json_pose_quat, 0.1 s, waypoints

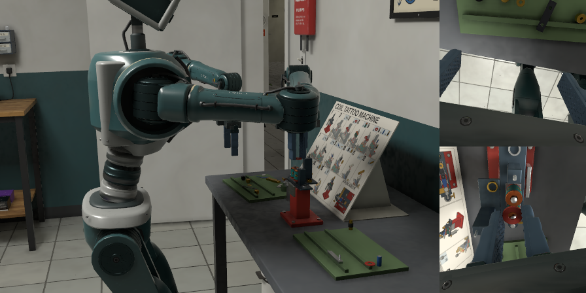R 435 -56 1030, 0 -1 -100, -97 -26 1, 21. L 314 252 990, -1 0 -100, -1 -100 0, 110. Base. Camera -25 -1442 1379, 17 96 -22, 98 -18 -3
{"right": {"position": [0.435, -0.056, 1.030], "rotation": [0.004, 0.793, -0.609, 0.000], "gripper": 0.021}, "left": {"position": [0.314, 0.252, 0.990], "rotation": [0.001, 1.000, -0.005, -0.004], "gripper": 0.110}, "base": [0.000, 0.000, 0.000]}

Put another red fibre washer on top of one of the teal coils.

{"right": {"position": [0.435, -0.047, 1.013], "rotation": [0.003, 0.786, -0.618, 0.000], "gripper": 0.016}, "left": {"position": [0.314, 0.251, 0.991], "rotation": [0.000, 1.000, 0.000, 0.000]}}
